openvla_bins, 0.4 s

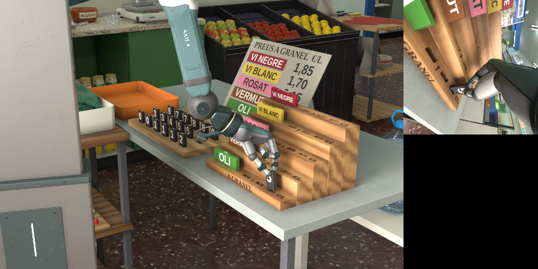R 171 89 1404, 38 92 -13, 84 -28 47, 0, tips 16 38 124, 16 57 125, 7 44 64. Base. Camera 1398, -1 -95 -33

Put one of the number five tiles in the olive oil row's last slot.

129 134 128 128 128 128 0 128 128 128 128 128 128 128 128 128 128 128 128
